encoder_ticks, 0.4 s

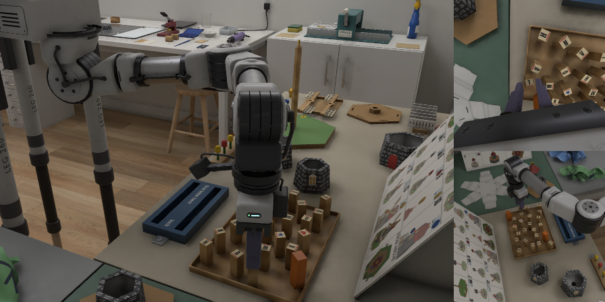R joints -20 97 87 83 84 94 96, 782 -216 68, 0 0 -100, -36 93 0, 26. Torso joints 518. Camera 987 -705 495, -41 80 -43, 89 46 0
1821,3147,3035,2989,3002,3116,3138,26,518

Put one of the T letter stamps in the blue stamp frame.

1820,3129,3051,2995,3017,3098,3142,0,518
